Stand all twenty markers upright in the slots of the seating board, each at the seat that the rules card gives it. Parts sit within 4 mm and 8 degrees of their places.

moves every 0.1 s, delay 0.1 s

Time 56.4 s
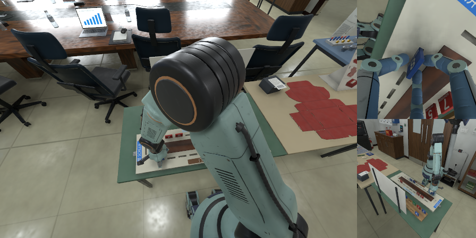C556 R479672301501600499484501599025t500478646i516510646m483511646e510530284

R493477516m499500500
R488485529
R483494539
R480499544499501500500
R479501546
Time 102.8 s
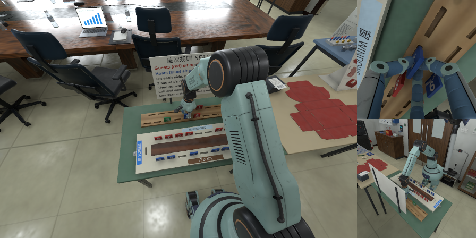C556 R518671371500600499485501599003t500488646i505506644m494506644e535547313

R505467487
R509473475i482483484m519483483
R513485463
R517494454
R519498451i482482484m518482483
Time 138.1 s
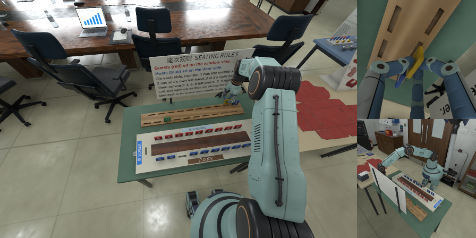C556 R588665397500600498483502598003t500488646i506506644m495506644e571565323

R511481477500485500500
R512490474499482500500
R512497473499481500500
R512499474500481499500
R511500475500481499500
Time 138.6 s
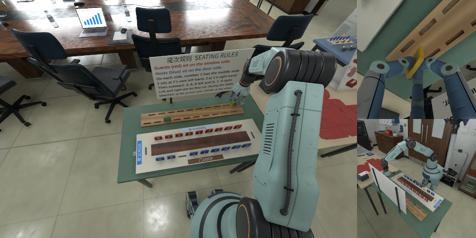C556 R594658384501600498454502589003t500488646i506506644m495506644e573549315

R511500476499482500500
R511500477499482500500
R510500477499481500500
R510500477500481500500
R510500477500481499500
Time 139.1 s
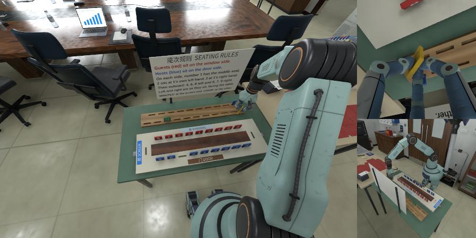C556 R600658371502600498426502567003t500488646i506506644m495506644e575541309

R510500477499481499500
R510500478499481500500
R510500478500481500500
R511500477500481500500
R511499476499481499500
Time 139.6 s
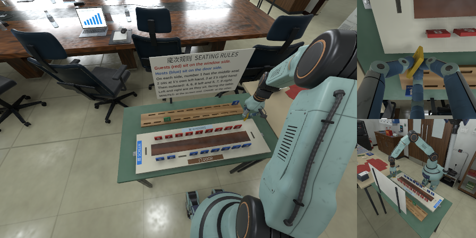C556 R606658359502600500407502536003t500488646i506506644m495506644e577535303

R511500476499482499500
R511500475500481500500
R512501474500481500500
R512504472499481500500
R512508472499482500500
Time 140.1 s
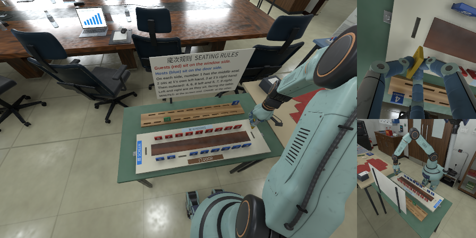C556 R611658347502600500400502505003t500488646i506506644m495506644e580530297

R510515479500487500500
R506519488500493499500
R503514495
R500505498
R500500499500500500500
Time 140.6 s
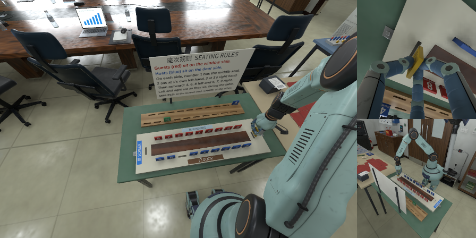C556 R615665337503600500401503485003t500488646i506506644m495506644e584531296

hold
hold
R501504502
R502509502501500499500
R501513501
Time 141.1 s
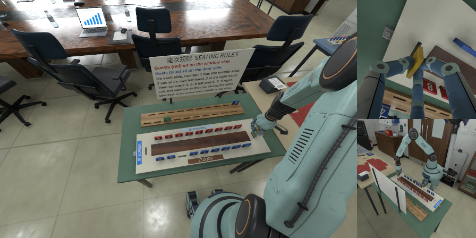C556 R616665337503600500401503485003t500488646i506506644m495506644e584531297

R500514500
R500515501
R500514500
R500510501
Ri478485482m521484482
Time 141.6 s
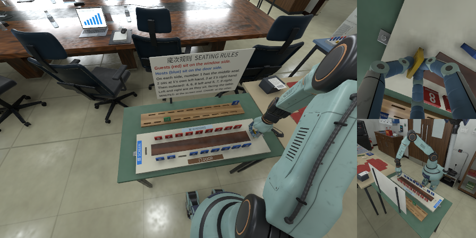C556 R616673338504600501401504485003t500488646i506506644m496506644e586536300

R500502500t500522487
hold
Rt500517491i483488487m517488487
Rt500506497i494496496m506495496
R499502500t500499500i501500500m499500500
Rt500497500i502501500m497501500
Rt500495500i504502500m496502500
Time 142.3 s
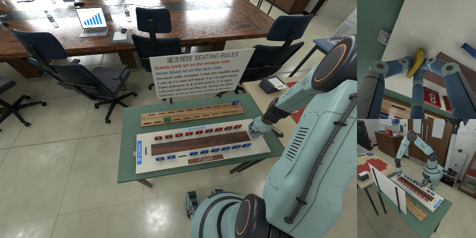C556 R616673338504600501401504485004t500487646i506506644m495506644e587536301

Rt500492500i508504501m490504501
Rt500492500i509503502m490504502
Rt500496501i508502502m492503502
Ri505501501m495501501
R500492500t500501500
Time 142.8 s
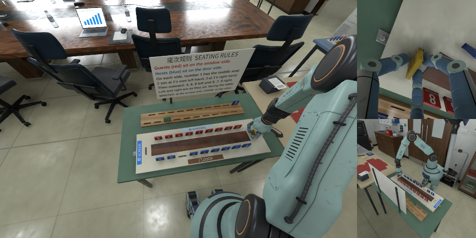C556 R616674338504600501401504485025t500477646i516510646m484511646e587536301

R500480500
R499474506500504500500
R497478516500510500500
R495486524500515500500
R495494527500518501500
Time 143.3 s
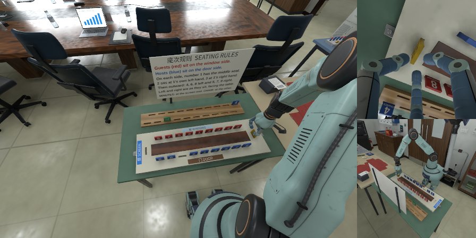C556 R615665341504600501400504492027t500478646i519511646m481511646e584532298

R495499526500518501500
R496500525500518500500
R496501524500518500500
R496501523500518501500
R496501523500518501500
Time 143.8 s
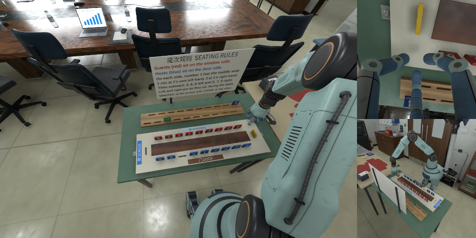C556 R613663355504600499403504526027t500478646i519511646m481511646e582536303

R496500522501518500500
R496501522501518500500
R496501522500518500500
R496501521500518500500
R496500521501518500500
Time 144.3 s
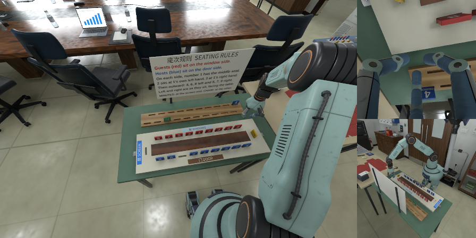C556 R610664367503600498418503557027t500478646i519511646m481511646e581543309

R496501522501518501500
R496501522500518501500
R496501523500518500500
R496501523501518500500
R496501523501518500500
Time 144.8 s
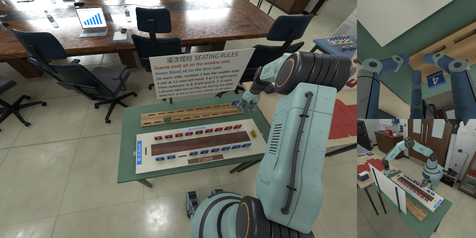C556 R608664379502600497442503581027t500478646i519511646m481511646e580551314

R496500524501518500500
R496501526500519500500
R495501527500519501500
R495501528501516501500
R495501527501511500500
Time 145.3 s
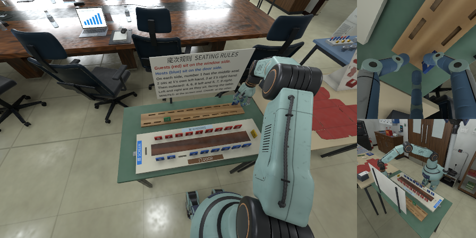C556 R606664391501600497470503595027t500478646i519511646m481511646e580563320

R497501519500506500500
R499501509
hold
hold
hold
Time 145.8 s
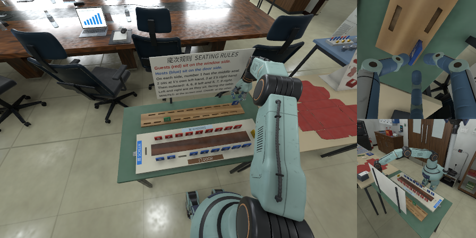C556 R605665401500600497484503599027t500478646i519511646m481511646e580573324

R499506500
R499512500t500505500i496498500m504498500
R500515500
R500514501501501500500t500505500i496498500m504498500
R500513500t500505500i496498500m504497500
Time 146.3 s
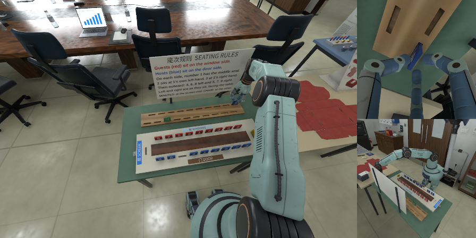C556 R604668401500600497484503599023t500481646i517510646m483510646e580575324

R500510500t500504500i496498500m504497500
R500506500t500505500i496498500m504497500
Rt500499500i496497500m504497500
Rt500504498i496497498m505497498
Rt500514493i485491490m515491490
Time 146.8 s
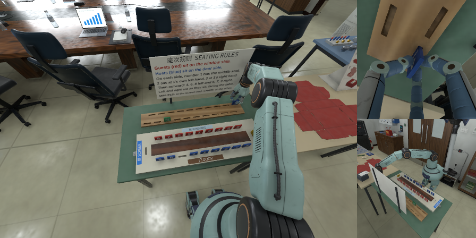C556 R604673401500600498485502599012t500486647i511507647m488507647e580578325

Rt500522487i477486482m523486482
Rt500524485i478484481m522484481
R500497501t500524485i480484483
R500486501m520483482
R499474499m519483483
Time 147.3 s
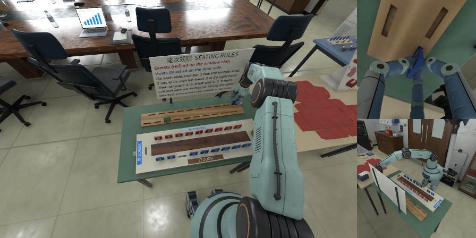C556 R604673401500600498485502599003t500488646i506506644m494506644e580578325

R494467493
R486468486i481483484
R475478476
R467490468
R463497463i482482484m518482483
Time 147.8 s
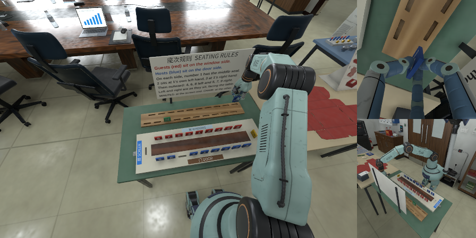C556 R598659395500600498485502599003t500488646i506506644m494506644e576559320

R462499462
R462500463
R462500463
R462500462
R462500463i483482484m517481484
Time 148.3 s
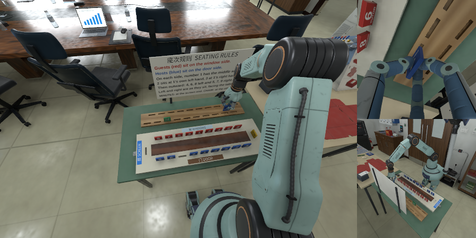C556 R578658375501600498485502599003t500488646i505506644m494506644e565539310

R462500463
R462500462
R462500463
R462500463t500524485i484482485
R462500463
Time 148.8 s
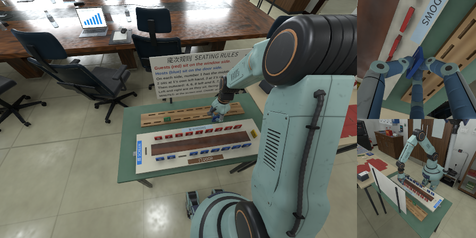C556 R559658356501600498485502599003t500488646i505505644m494505644e555528300

R462500463
R462500463499499501500t500525484i485481485m516481484
R462500462
R462500462
R462500463i486481486m515480485
